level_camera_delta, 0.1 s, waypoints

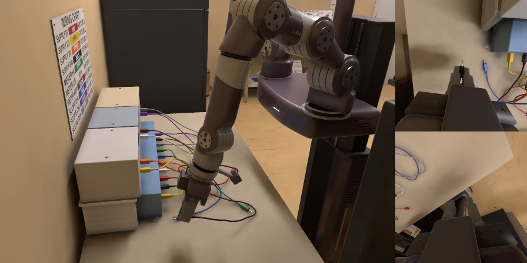R 155 452 1390, 0 98 -17, 33 16 93, 30. L -24 521 618, -30 95 -1, -2 0 100, 11. Base. Camera 1415, 1 43 90, 100 -1 0

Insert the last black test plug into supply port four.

R500500501499500501500 L486437566500503500489 B500500500
